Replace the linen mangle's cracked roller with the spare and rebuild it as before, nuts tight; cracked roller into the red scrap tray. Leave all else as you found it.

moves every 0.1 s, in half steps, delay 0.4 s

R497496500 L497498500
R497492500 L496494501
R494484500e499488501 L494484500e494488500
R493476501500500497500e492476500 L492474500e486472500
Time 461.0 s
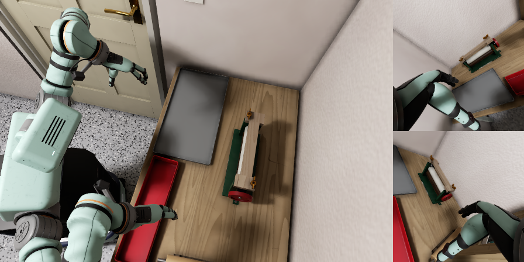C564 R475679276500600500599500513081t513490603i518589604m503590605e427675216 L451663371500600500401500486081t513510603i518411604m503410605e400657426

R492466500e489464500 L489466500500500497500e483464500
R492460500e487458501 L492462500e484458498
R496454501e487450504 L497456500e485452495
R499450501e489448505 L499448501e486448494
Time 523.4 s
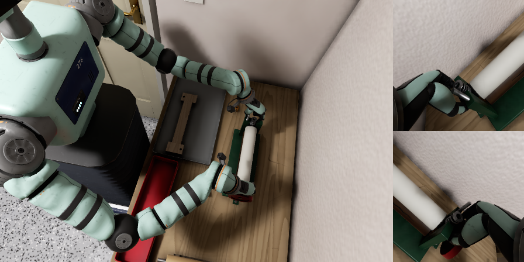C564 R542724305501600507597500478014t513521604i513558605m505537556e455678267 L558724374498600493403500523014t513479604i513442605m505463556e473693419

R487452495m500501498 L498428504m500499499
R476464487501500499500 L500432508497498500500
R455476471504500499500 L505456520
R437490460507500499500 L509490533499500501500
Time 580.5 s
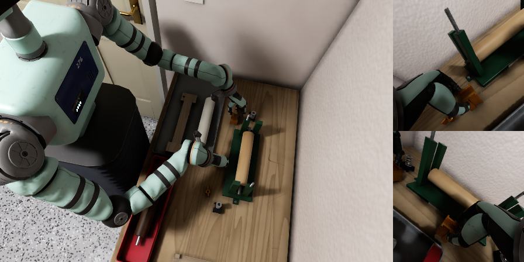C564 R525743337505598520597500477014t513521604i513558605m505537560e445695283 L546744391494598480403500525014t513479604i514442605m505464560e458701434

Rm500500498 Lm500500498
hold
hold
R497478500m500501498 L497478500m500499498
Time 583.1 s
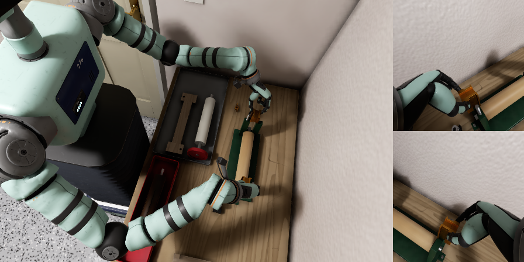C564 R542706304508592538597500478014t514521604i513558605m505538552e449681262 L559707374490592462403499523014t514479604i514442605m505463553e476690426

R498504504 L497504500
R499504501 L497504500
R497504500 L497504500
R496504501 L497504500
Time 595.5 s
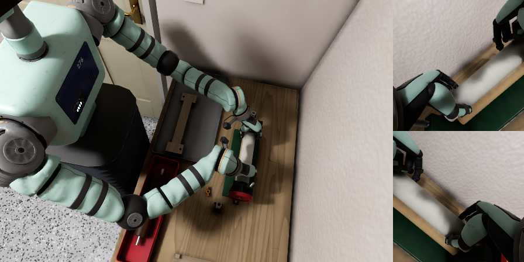C564 R546728322503599515597500477024t512515604i512565605m505537554e459682280 L554728357497599485403500523024t512485604i512435605m505462553e475692415

Rt500499500i501501500m500499500 Lt501500500i501499500
Ri501501500m500499501 Lt500501500i501499500
R497500500t500498500i500501500 L499498501t500501500i500499500
Rt500498500i500501500 Lt500502500i500499500
Rt500494499i500505500m500500501 Lt500506499i500495500m500500501
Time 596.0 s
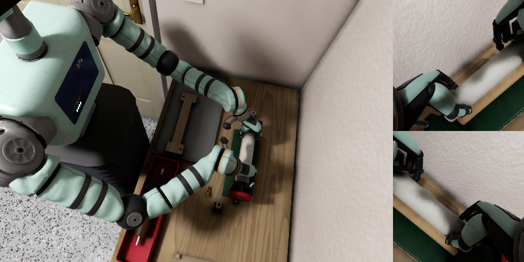C564 R546728322503599515597500477025t512514604i512566605m505537553e459682280 L554728356497599485403500523026t512486604i511434605m505462553e475692415

Rt501489500i501511500m500500505 Lt501512499i501488500m500501505
Rt501491500m500500503 Lt501509500m500501506
Rt500495500i500504500m500500507 Lt500504500i500496500m500501506
Rt500499500i500498500m500500506 Li500502500m500500505
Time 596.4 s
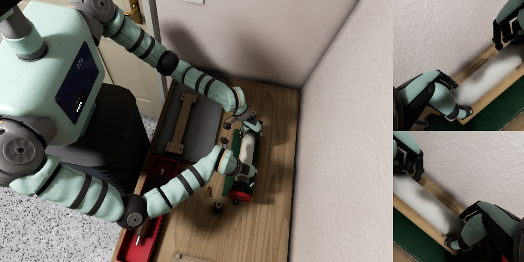C564 R546729322503599515597500477029t512512604i512569605m505536554e459682280 L554729357497599485403500523029t512489604i512431605m505462553e475692415

Ri500497500m500501507 Lt500499500i500504500m500500504
Rt500501500 Lm500500503
Ri500499500m499501505 Lm500499503
hold
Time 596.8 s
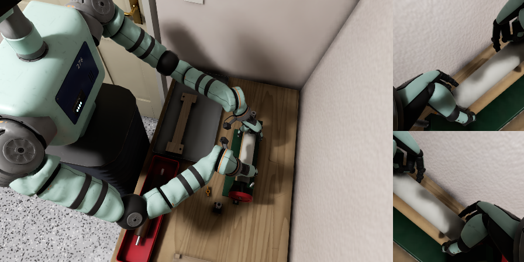C564 R546728322503599515597500477042t513503604i513578605m506536559e459682280 L554728357497599485403500523043t513498604i512422605m505464559e475692415

Lm500499503
Rm500501504
hold
Rm500501503 Lm500500502
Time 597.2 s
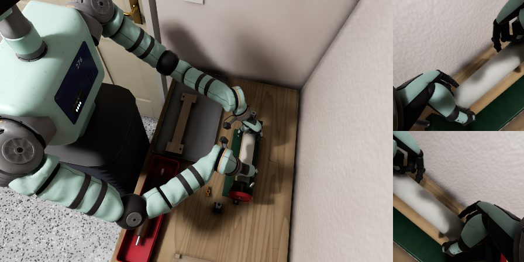C564 R546728322504599515597500477040t513503604i513576605m505536562e459682280 L554728357497599485403500523041t513497604i513425605m505463562e475691415

hold
Lm500501502
R497500500 L497500500
R497486500m500500502 L497484500
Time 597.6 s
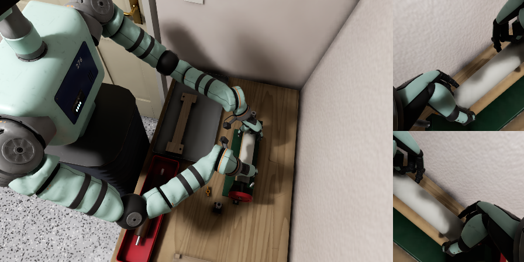C564 R546728322504599515597500477040t512503604i513576605m505537563e459682280 L554728357497599485403500523041t513497604i513425605m505463562e475691415

R497468500 L497466500
R497450500m500500499e509482489 L499450501m500500499
R496438498m500500498 L497438503t500496500i500504500
R489424491m500500498 L500422514501500499500t500494500i500506500m500500498
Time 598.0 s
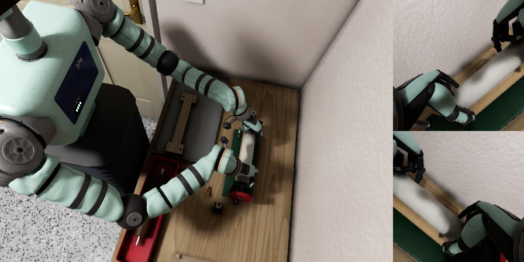C564 R546727322503599515597500477040t512504604i513576605m505537564e459682280 L554728357497599485403500523040t513497604i513425605m505464564e475691415

R482416481497500500500t500503500i500497500 L505414528i500506500
R468428461t500505500i500495500 L513430551503500500500t500495500i500504500
R455452446496500501500t500505500i500495500 L519456573506498500500t500496500i500505500
R447488435t500504500i500495500 L523488585t501484499i502516498m500500498
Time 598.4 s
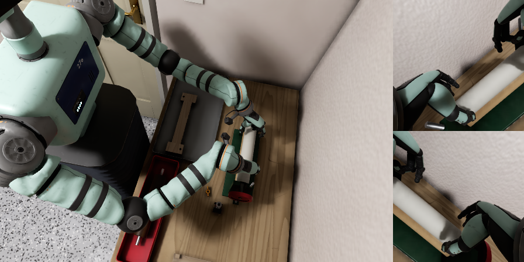C564 R546716322503599515597500477040t512504604i513576605m505537564e460678276 L554716357497599485403500523037t513495604i513427605m505464563e477689415

R442522428497500503500t500501500i500499500e445512436 L525520590504500499500t500498500i500503500m500499500
R445546431494500503500t501511499i501488499m500500498 L522544584504500499500t500503500i500496500m500500501
R451564439494500503500t500502500i500498500m500500499 L521560574504498499500
R460578452496500501500t501510499i501490499 L517576561504498499500
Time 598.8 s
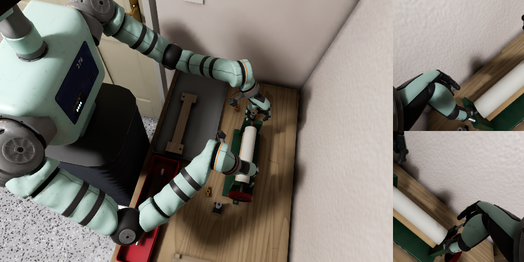C564 R538703312504599513597499477033t513508604i513571605m505537563e454678265 L558704370497599488403500522028t513489604i513434605m505464562e480687423

R467586462496500501500t500497501i500504501 L511584550504500499500
R477588473 L508588534
R486586485497500503500i499505500 L505586523503498497500
R492566494 L500568511
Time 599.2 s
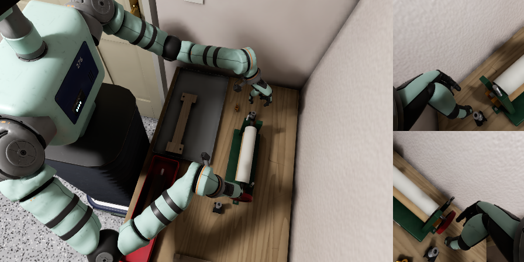C564 R528713299503600510597500477024t513514604i513563605m505537562e444681257 L563713386498600490402500522026t513488604i513435605m505464562e478687430

R496542498 L497542503
R497518500i500501500 L497518500
hold
hold
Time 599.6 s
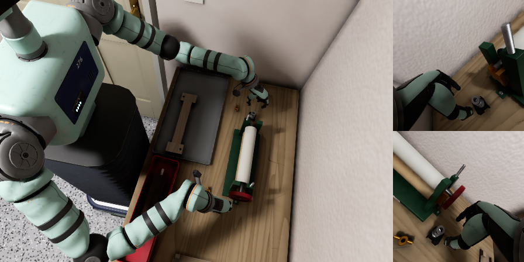C564 R523735292501600507597501477027t513512605i513567605m505537562e435688257 L565735395498600493402500521028t513489604i513433605m505464563e475690431

hold
hold
R499498501
R500508500499502499500 L500506500500502500500
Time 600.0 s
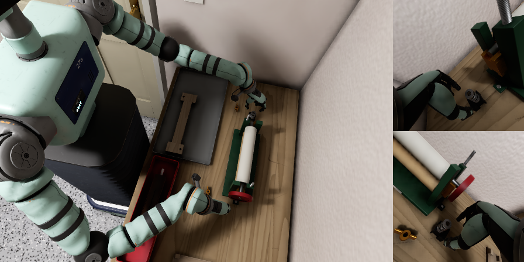C564 R523739292501600507597501477028t513511605i513567605m505537562e435689257 L565739395499600493402500521028t513489604i513433605m505464563e475690431

R500522500 L500522500501506501500
R501532501500502497500 L499534501501506501500
R500538503 L500536503500504500500
R499532501t500506500i500494500 L499530501t500494500i500505500
R497520500t500512500i500489500 L497518500t500488500i500511500
R497508500t500509500e506498500 L497508500t500491501i500509501
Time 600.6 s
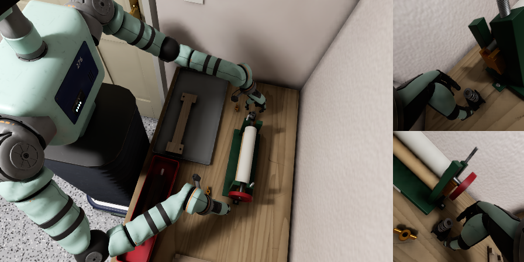C564 R523743292502600506597500476029t513511605i513567605m505537562e434690259 L566743395498600494403500524028t513489604i513433605m505464563e476690429

Rt500506499 Lt500495500i500504500m500500499
Rt501512497i502489497m500500498 Lt501490498i501509498m500500498
Rt501519494i502482494m500500497 Lt501483495i502517495m500500497
Ri502482494 Lt501483495i502517495m500500497
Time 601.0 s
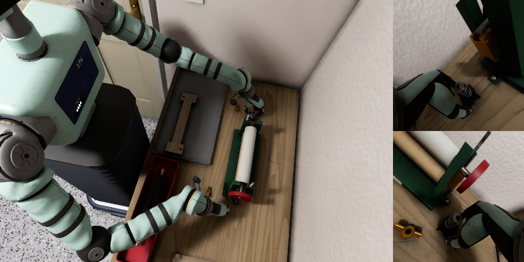C564 R523749292502600507597499475018t513518605i513560605m505537562e435691261 L566749396498600494403500525018t513482604i513440605m505464563e476689428

Rt501520494i502481494m500500497 Lt501481494i502519494m500500497
Ri503481494 Lm500500497
Rm500500497 Li503519494
Lm500500497
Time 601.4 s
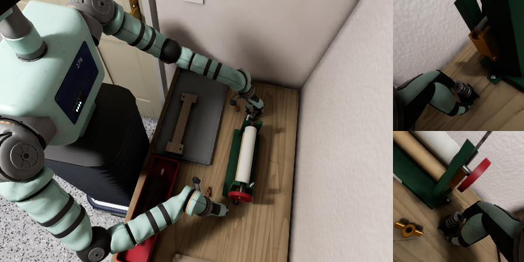C564 R523750292502600506597499475014t513521604i513558605m505537560e435691260 L566750396498600494403500525014t513479604i513442605m505464561e476689428

hold
Rm500500498
Lm500500498
hold
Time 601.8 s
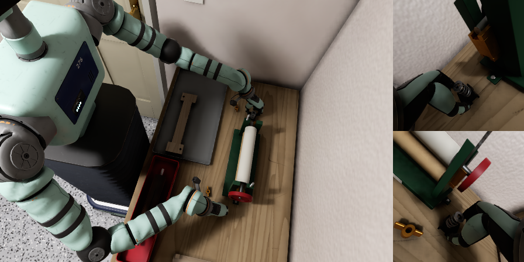C564 R523750292502600507597499475014t513521604i512558605m505537556e435691260 L566750395498600494403500525014t513479604i513442605m505464557e476689428

R499498501m500501498
Lm500499499
hold
R499496501
hold
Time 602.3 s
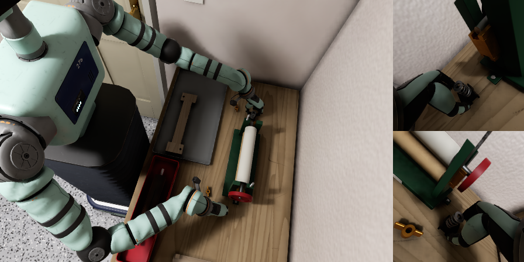C564 R523750292502600507597499475014t513521604i512558605m505538553e435691261 L566750396498600494403500525014t513479604i513442605m505464554e476690428

R499494501 L497494500
R499480501 L497480500
R497460500 L497458500
R497434500 L496430496497500500500
R497412500 L493410490496500501500
R499400501 L489400480496498501500
